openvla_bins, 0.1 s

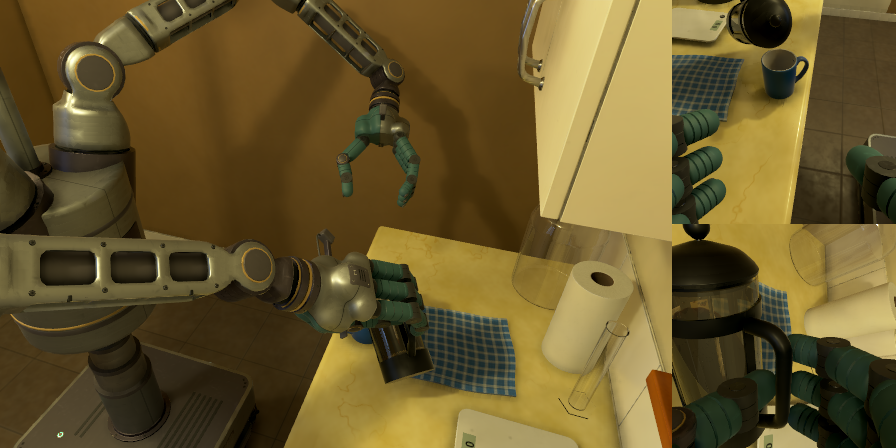R 124 165 864, 74 28 61, 66 -47 -59, 8, tips 0 -20 232, 37 11 234, 0 16 234, -37 15 234. L 104 -89 1210, -12 95 -30, -99 -9 10, 117, tips 0 74 232, 37 -71 235, 0 -71 235, -37 -71 235. Camera 855, 1 -81 -59

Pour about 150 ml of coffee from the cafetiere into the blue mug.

128 128 128 128 128 128 0 128 128 128 128 128 128 128 128 128 128 128 128 128 128 128 128 128 128 148 128 128 128 128 128 128 128 128 128 128 128 128
